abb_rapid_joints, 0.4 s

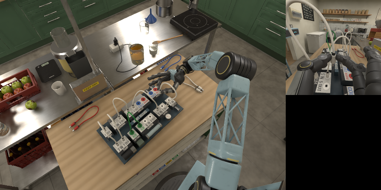R joints 68 64 24 79 36 105 -51, 554 -358 212, 11 99 -6, 99 -11 1, 9, tips 0 -17 175, 30 97 176, 0 15 177, -30 94 176. Torso joints 579. Base. Camera 194 151 1087, 40 -38 -83, -76 -65 -7
MoveAbsJ [68.3,64.4,23.8,79.1,35.7,105.3,-50.9], vmax, fine, tool0;
g_MoveTo 8.7;
Set_thumb [0.0,-16.6,175.0];
Set_index [30.3,97.3,175.7];
Set_middle [0.0,15.4,177.2];
Set_ring [-30.3,94.1,175.9];
Set_torso [578.7];
Set_base [0.0,0.0,0.0];

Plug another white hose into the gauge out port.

MoveAbsJ [68.2,68.5,23.3,78.0,34.0,104.0,-53.6], vmax, fine, tool0;
g_MoveTo 0.0;
Set_thumb [0.0,13.8,158.5];
Set_index [30.3,97.0,175.8];
Set_middle [0.0,-30.3,147.6];
Set_ring [-30.3,94.2,175.8];
